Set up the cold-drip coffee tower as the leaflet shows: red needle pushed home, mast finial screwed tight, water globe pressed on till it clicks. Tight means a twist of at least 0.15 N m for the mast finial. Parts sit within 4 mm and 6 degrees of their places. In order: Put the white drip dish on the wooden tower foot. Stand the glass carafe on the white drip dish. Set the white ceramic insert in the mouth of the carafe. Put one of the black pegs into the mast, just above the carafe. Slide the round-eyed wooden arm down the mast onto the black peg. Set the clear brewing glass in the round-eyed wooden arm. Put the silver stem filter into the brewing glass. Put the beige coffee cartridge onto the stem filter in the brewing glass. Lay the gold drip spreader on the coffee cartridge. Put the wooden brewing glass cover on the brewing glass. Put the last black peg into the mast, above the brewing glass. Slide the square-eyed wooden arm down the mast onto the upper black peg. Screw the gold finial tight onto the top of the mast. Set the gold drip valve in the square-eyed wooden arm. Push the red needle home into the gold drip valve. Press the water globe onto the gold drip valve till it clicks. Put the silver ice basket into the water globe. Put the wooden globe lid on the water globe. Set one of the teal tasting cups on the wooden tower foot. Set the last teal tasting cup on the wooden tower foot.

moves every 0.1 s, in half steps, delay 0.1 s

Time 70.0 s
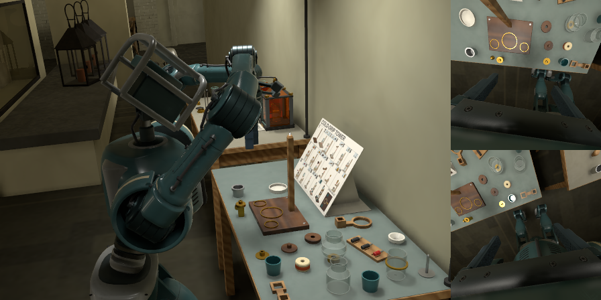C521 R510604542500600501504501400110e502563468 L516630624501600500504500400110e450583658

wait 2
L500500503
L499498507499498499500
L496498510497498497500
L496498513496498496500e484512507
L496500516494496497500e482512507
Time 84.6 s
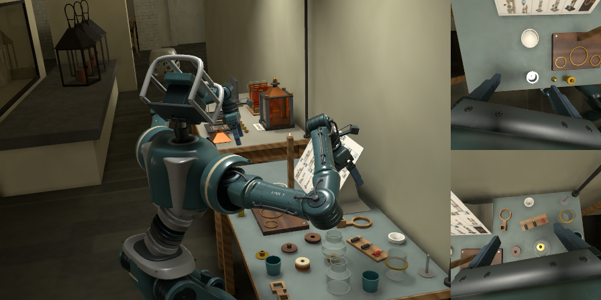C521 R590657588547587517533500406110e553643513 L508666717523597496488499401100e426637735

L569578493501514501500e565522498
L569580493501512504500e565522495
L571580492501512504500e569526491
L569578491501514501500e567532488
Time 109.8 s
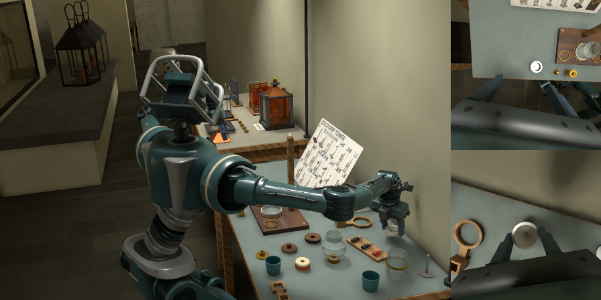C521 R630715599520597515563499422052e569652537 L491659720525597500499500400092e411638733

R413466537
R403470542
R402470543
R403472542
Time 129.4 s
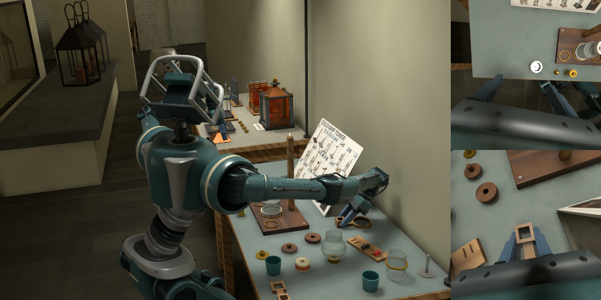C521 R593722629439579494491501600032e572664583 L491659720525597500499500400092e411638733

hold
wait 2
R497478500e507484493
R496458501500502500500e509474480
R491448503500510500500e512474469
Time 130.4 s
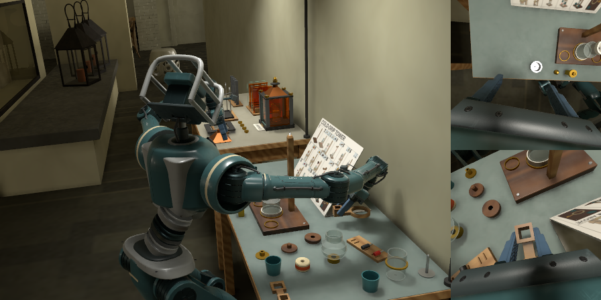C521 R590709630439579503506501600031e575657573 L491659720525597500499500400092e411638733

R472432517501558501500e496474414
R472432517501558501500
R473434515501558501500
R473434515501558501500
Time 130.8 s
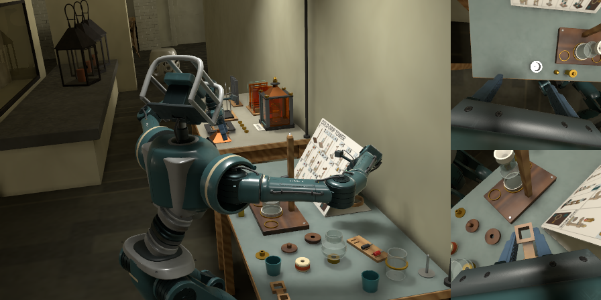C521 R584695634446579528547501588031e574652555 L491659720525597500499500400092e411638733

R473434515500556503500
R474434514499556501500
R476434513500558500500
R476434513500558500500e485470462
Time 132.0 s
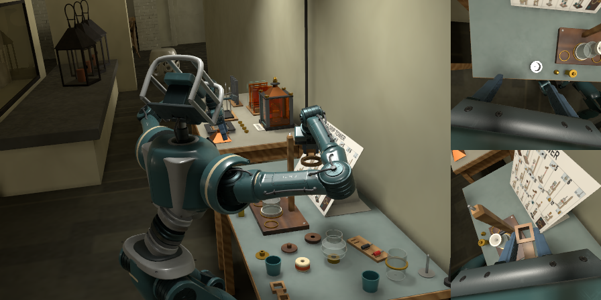C521 R568652641513579560598499480031e568633538 L491659720525597500499500400092e411638733

R469430514499558501500
R473440515500558500500
R474450517500558500500
R477462517500558500500
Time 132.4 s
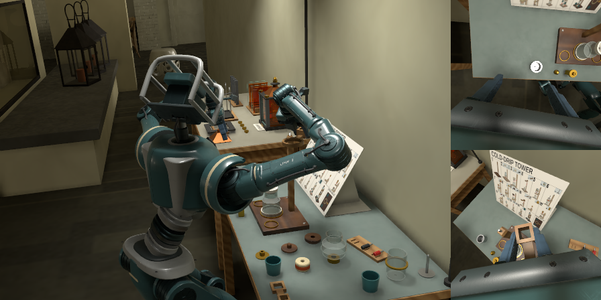C521 R562636644537579549581499441031e567617551 L491659720525597500499501400092e411638733

R480472520500558500500
R480482525500556500500e465440579
R480492531500556500500e453438577
R479504535500554500500e441436572
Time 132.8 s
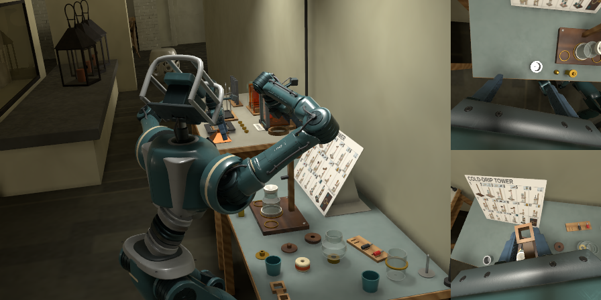C521 R557629648554579529549499413031e561603568 L491659720525597500499501400092e411638733

R481516535501548499500e440446565
R487524527501530499500e463470545
R493528515501510501500e489494523
R497518506e501504507
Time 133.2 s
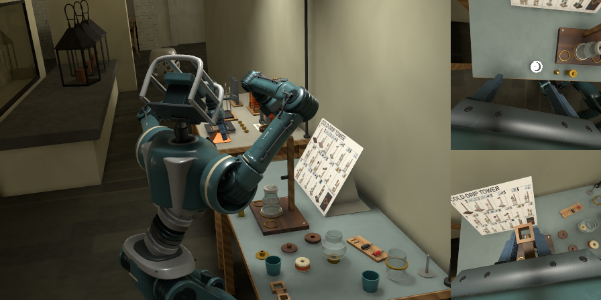C521 R553632655562578509517499401031e550592582 L491659720525597500499500400092e411638733

hold
hold
hold
hold
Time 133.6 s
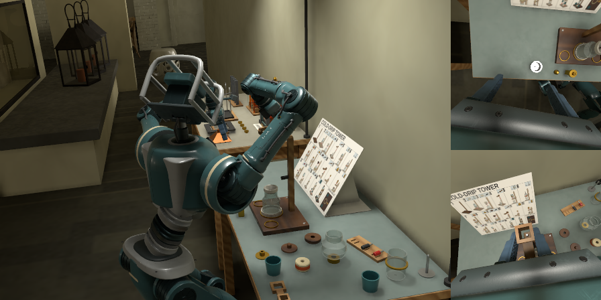C521 R553634656561579510517499401031e550593583 L491659720525597500499500400092e411638733

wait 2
R500510500500502500500
R500518500
R501518501
R500516500
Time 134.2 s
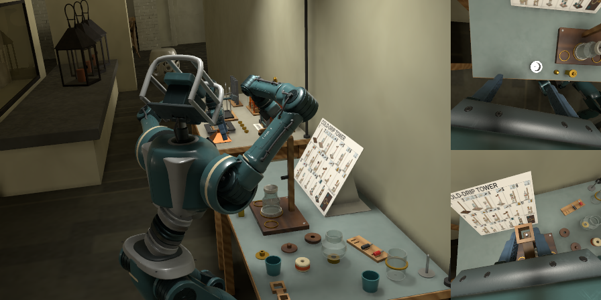C521 R553636656561579509516499401031e550593583 L491659720525597500499500400092e411638733

R500518500
R500520500
R500524500
R501528499
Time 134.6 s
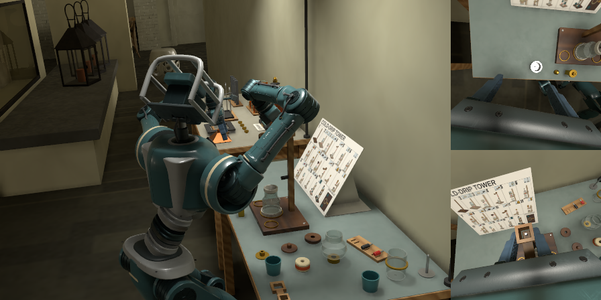C521 R553640656561579509516499401031e552594584 L491659720525597500499500400092e411638733

R501532499
R500532500
R500530500
R500530500
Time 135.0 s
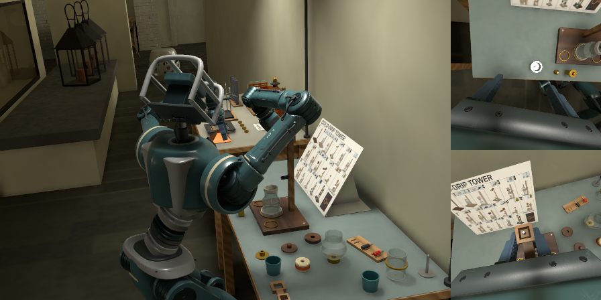C521 R553646656561579509516499401031e553597585 L491659720525597500499500400092e411638733

R500532500e503504506
R500532500
R500530500
R500532500
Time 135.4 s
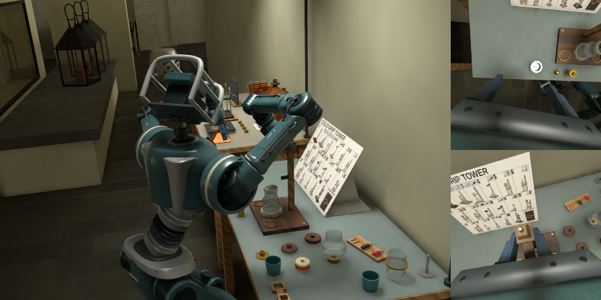C521 R553653656561579509516499401031e554598586 L491659720525597500499500400092e411638733

R500532500
R500530500
R500530500
R500532500
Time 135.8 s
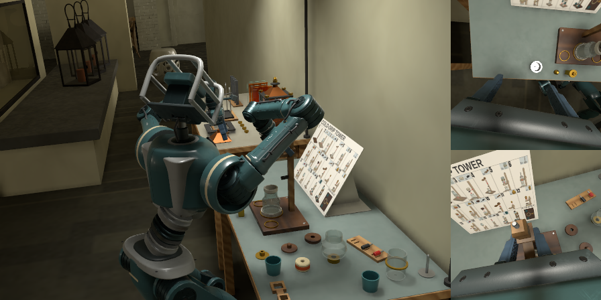C521 R553660656561579509516499401031e556601588 L491659720525597500499500400092e411638733

R499532499
R500530500
R500530500
R500530500
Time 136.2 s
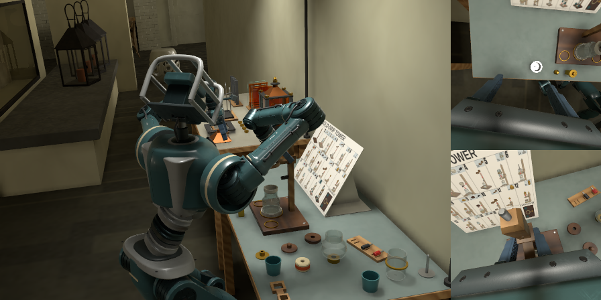C521 R553667656561579509516499401031e557603590 L491659720525597500499500400092e411638733

R500532500e501508510
R500532500
R500530500
R499528499
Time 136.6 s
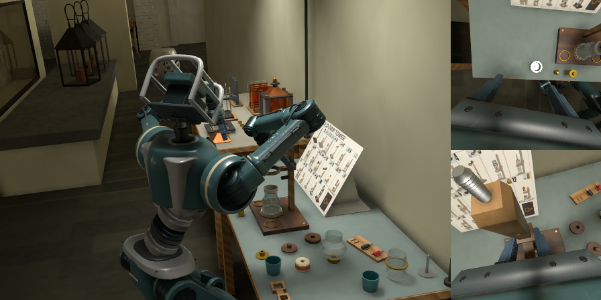C521 R553674656561579509516499401031e558606592 L491659720525597500499500400092e411638733

R499524499
R500518500
hold
hold
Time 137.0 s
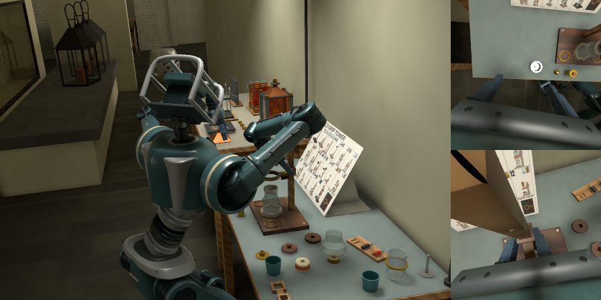C521 R553679656561579509516499401031e559608594 L491659720525597500499500400092e411638733

hold
hold
R500500500500500500513
hold
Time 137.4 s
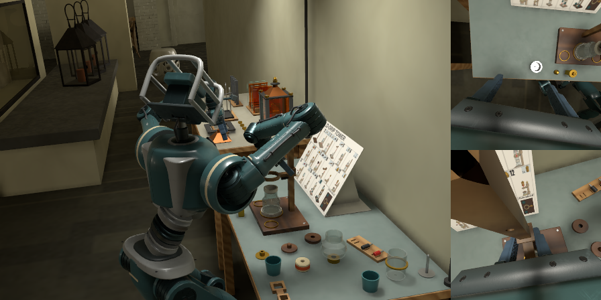C521 R553679656561579509516499401031e559608594 L491659720525597500499500400092e411638733

hold
hold
hold
hold
R487482498
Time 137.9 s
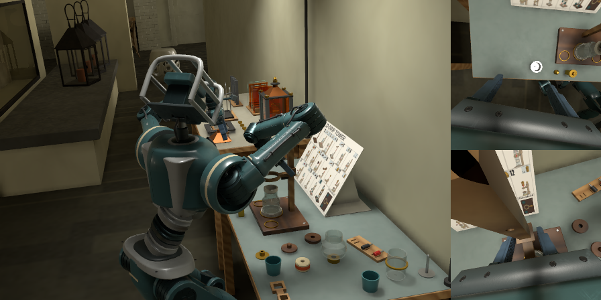C521 R553679656561579509516499401044e559608594 L491659720525597500499500400092e411638733

R473460496
R465446493
R463440491e477464491
R465434476499498501500e480462474
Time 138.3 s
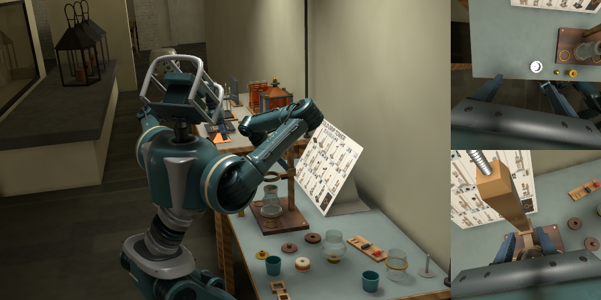C521 R547670655561579510516499401044e557604593 L491659720525597500499500400092e411638733

R468428459499494504532e491466450
R476426439499490507500e499472425
R485432425497488508500
R506454412497488511500
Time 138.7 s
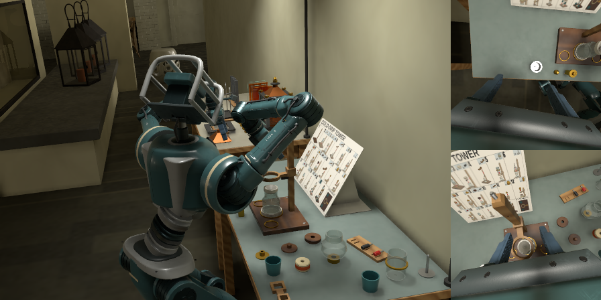C521 R541655645558581512522499402060e554597583 L491659720525597500499500400092e411638733

R532480407497486511500
R552504407496488510500
R562520414497490508500
R567532420496490507500
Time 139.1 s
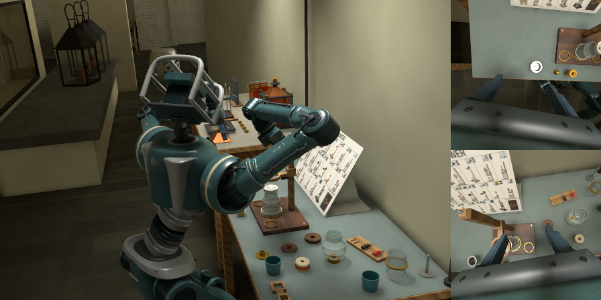C521 R548652626550585516531499405076e560603557 L491659720525597500499500400092e411638733

R569538421496490507500e502584383
R568540424496490507500e488586388
R570540426496490507500e477588397
R570538426496490507500
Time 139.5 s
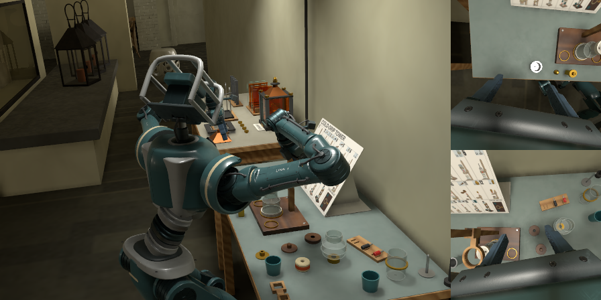C521 R563660609543588518539499408076e562621532 L491659720525597500499500400092e411638733

R570538426497490506500
R570538426497490506500
R570540426496490507500
R570540426494490506500
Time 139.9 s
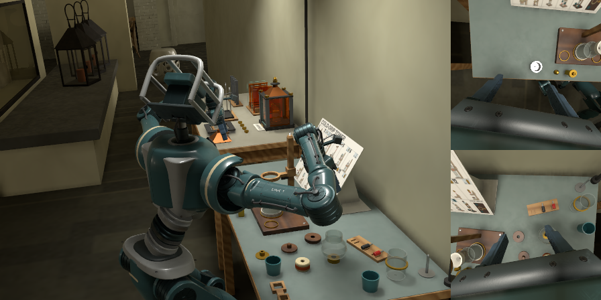C521 R578668593536591519546500411076e553640513 L491659720525597500499500400092e411638733

R570538426494490506500
R570538423494490506500
R568538424496490507500
R570538426494490506500
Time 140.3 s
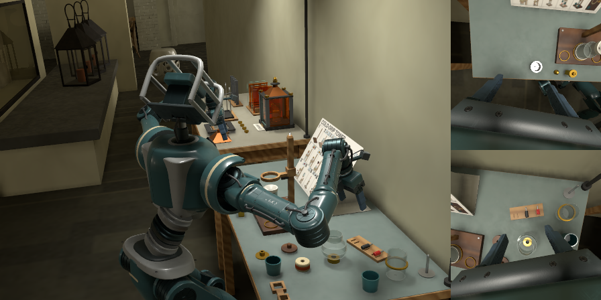C521 R593677576530594518553500415076e544650504 L491659720525597500499500400092e411638733

R570538426494490506500e486518494
R570538426494490506500
R568538427496490504500
R561546434494490506500
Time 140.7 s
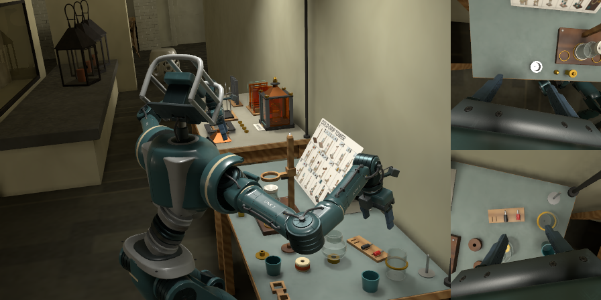C521 R608686560523596517560500420076e541653502 L491659720525597500499500400092e411637733

R553548445496490504500
R536546465496494501500
R519536485
R506520497
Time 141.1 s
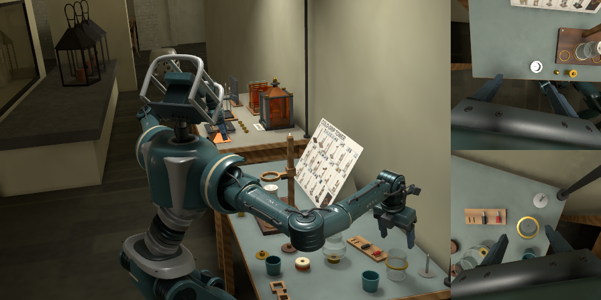C521 R617696549519597516564500423076e542652503 L491659720525597500499500400092e411638733

R501506501
hold
hold
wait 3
R501518501501500501500
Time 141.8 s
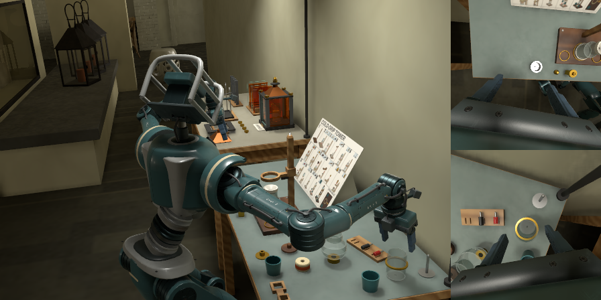C521 R617697549520597515564499423076e542652503 L491659720525597500499500400092e411637733

R500536503
R500544503500500503500
R501542501
R500536500
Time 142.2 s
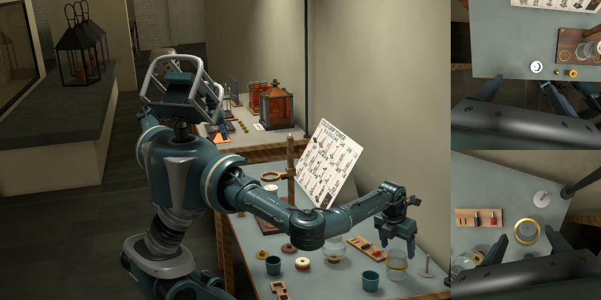C521 R617705550519597516564500423076e542651503 L491659720525597500499500400092e411637733

R499526499
R500514500
hold
hold
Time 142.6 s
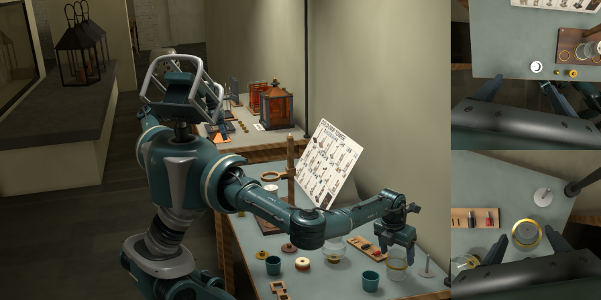C521 R617710550519597516564500423076e543651503 L491659720525597500499500400092e411637733

R500500500500500500460
R500500500500500500460
R500500500500500500460
R500500500500500500460
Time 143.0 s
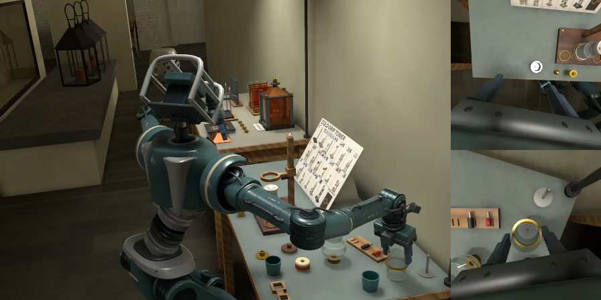C521 R617710550519597516564500423058e543651503 L491659720525597500499500400092e411637733

R500500500500500500490
R500500500500500500490
R500500500500500500490
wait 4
R497480503
R493458507
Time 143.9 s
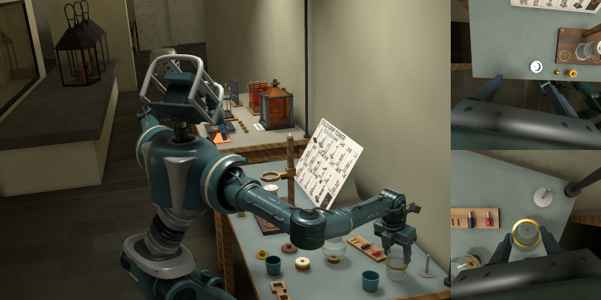C521 R617709550518597516564500423055e543651503 L491659720525597500499500400092e411637733

R487444515
R477442528
R463440545
R451438559
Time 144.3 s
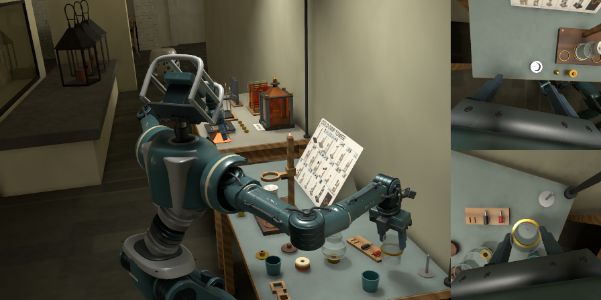C521 R614698555519597516564500423055e542651503 L491659720525597500499500400092e411637733

R444436566
R441436569500500500500
R443438570
R443438570501500499500
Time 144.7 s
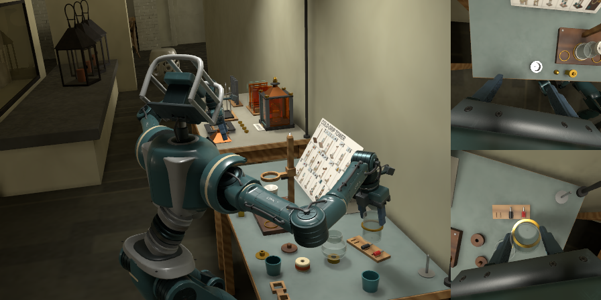C521 R602684569520597515564499423055e544649504 L491659720525597500499500400092e411637733

R443440570
R443440570
R443440570
R441442572500498500500e535452541
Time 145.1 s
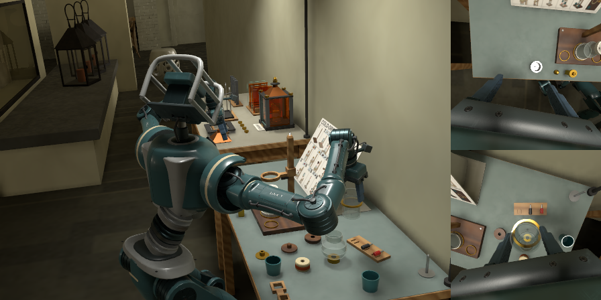C521 R590671584520597516563499423055e550644509 L491659720525597500499500400092e411637733

R440448573
R439454574
R436464577500500500500
R436468580
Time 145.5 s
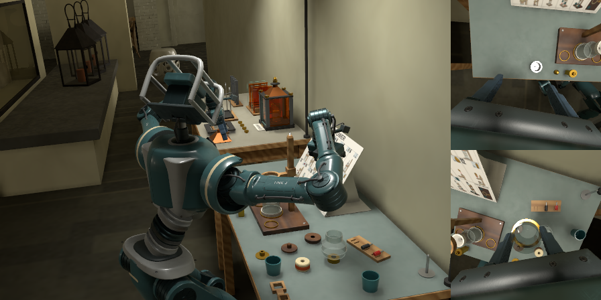C521 R576660600521597516564499423055e558633519 L491659720525597500499500400092e411638733

R434476581501500499500e522438568
R433482583e516436574
R431488581e515440581
R433494583e511446588
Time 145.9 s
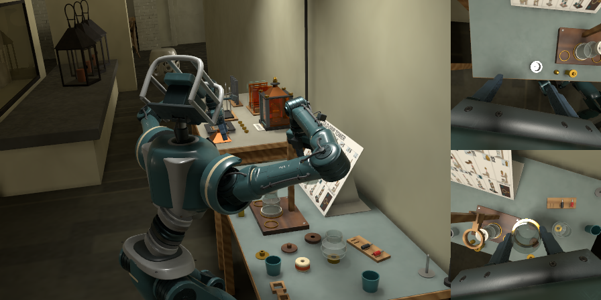C521 R562655618522596516563498423055e563620535 L491659720525597500499501400092e411638733

R431498584
R431500584
R433500583
R433500583501500499500e484460600
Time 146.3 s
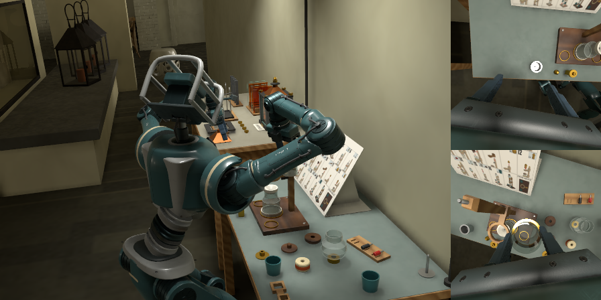C521 R547654636522596516563498423055e564609555 L491659720525597500499500400092e411638733

R436506577e478464595
R443514570e477476585
R464524546
R483526522
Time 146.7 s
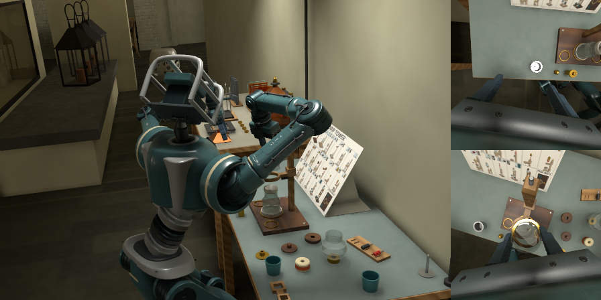C521 R534657652523596516563497423055e559602576 L491659720525597500499500400092e411638733

R494516508
R499506501
hold
hold
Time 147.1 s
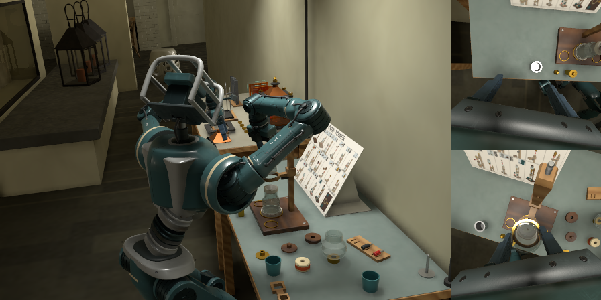C521 R533660653523596516563498423055e559602580 L491659720525597500499500400092e411638733

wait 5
R500508503
R501518504
R501520501
R500516500
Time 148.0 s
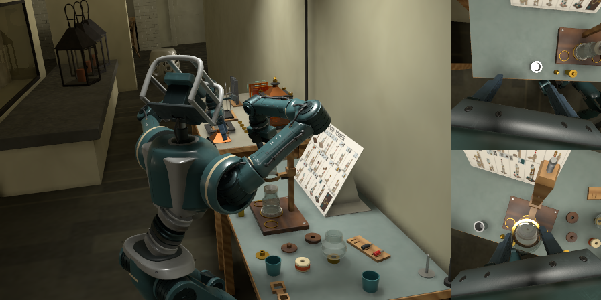C521 R533662654523596516563498423055e559603581 L491659720525597500499500400092e411638733

R500516500
R500520500499500501500
R501524501
R501528501
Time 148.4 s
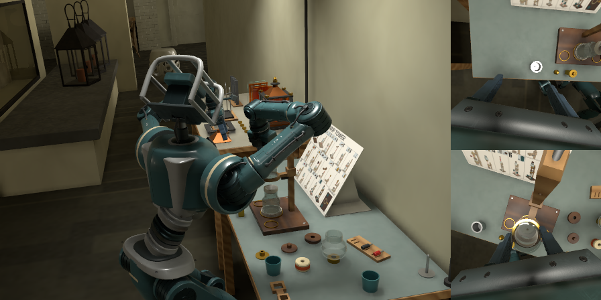C521 R533666654523596516563498423055e560605582 L491659720525597500499500400092e411638733

R501530499
R501530499
R500524500
R500518500
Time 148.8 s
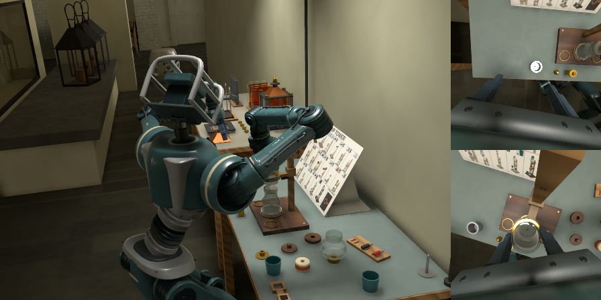C521 R534672654523596516563498423055e562607583 L491659720525597500499500400092e411638733

R500508500
hold
R500500500
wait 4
R501502499
hold
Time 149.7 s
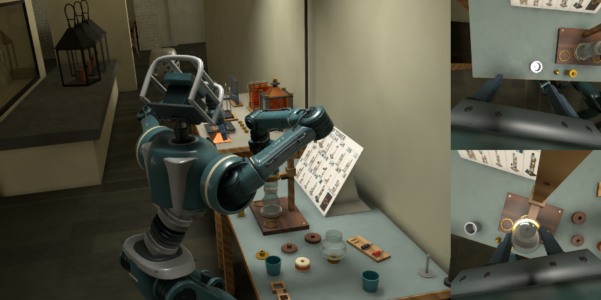C521 R534675654523596516563497423055e562608584 L491659720525597500499500400092e411638733

hold
hold
R500502500500500500513
hold
hold
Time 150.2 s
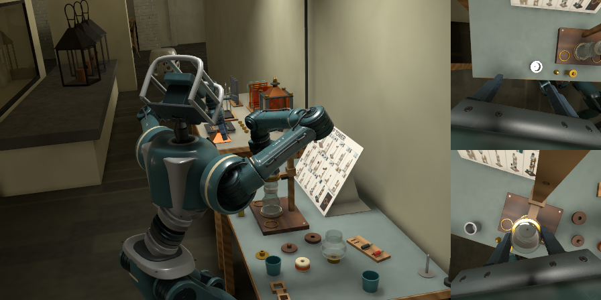C521 R534675653523596516563498423063e562608584 L491659720525597500499500400092e411638733

hold
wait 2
R500476500e494486491
R501454499e490478484
R504438496e490476479
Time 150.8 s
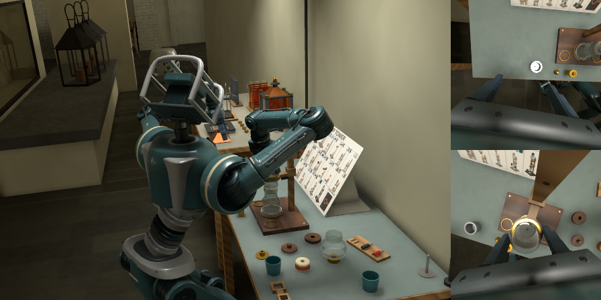C521 R534673654523596516564498423068e562607583 L491659720525597500499500400092e411638733

R513438487500502500500
R537458464500506500500
R564482440499510501460
R578502426499512501500
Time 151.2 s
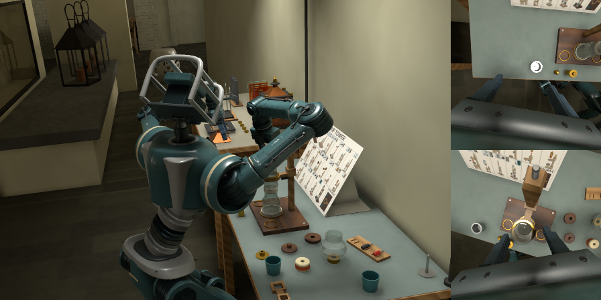C521 R537661650523596516562498422068e561604576 L491659720525597500499500400092e411638733

R580512424499512501500e518534404
R577518424499512501500e511536405
R577522427499510501500e506542410
R577524427499510501500e502548414
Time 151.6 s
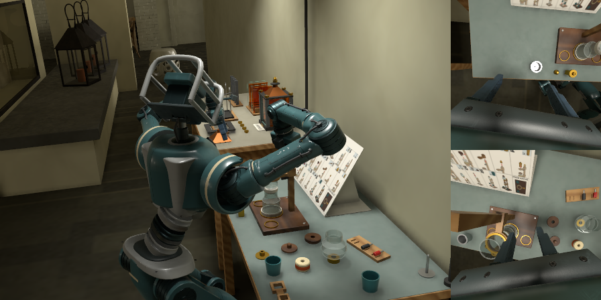C521 R554663634523596513555498416039e565611555 L491659720525597500499500400092e411638733

R577526427500510500500e495550418
R577528427500510500500e491550422
R576528428499510501500e486548429
R576528428499510501500e482546436
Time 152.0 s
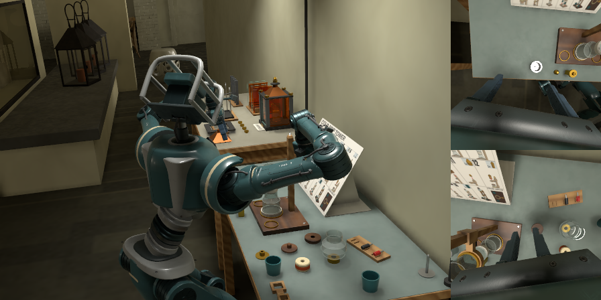C521 R571669618523597512549499413028e565622537 L491659720525597500499500400092e411638733

R577528427499510501500
R577528427499512501500
R577528427497512500500
R577528427499510499500
